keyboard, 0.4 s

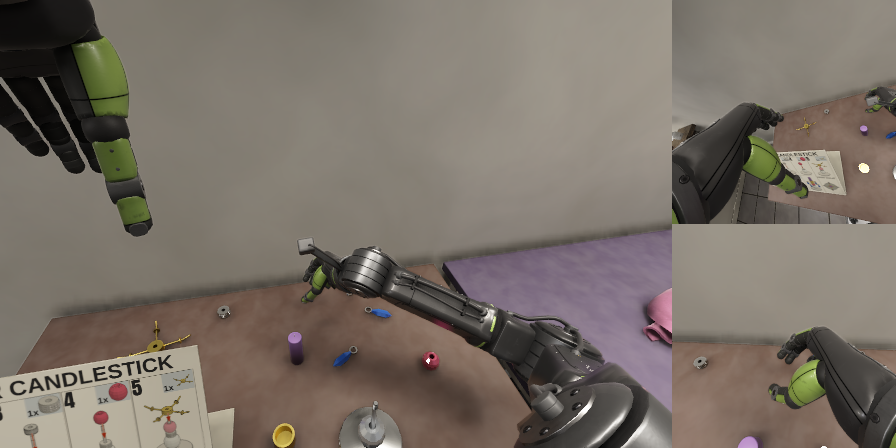R -59 510 484, -54 84 5, 9 0 100, 40, tips 15 20 124, 24 74 125, 6 74 125, -10 40 66, -21 39 60. L -159 110 212, 0 100 0, 59 0 -81, 96, tips 15 12 123, 21 -106 124, 4 -106 125, -13 -107 122, -28 -104 102. Base. Camera 624, 0 58 82, 100 0 0

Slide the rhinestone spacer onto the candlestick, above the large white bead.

R> a84 f17 w5 q11 l7
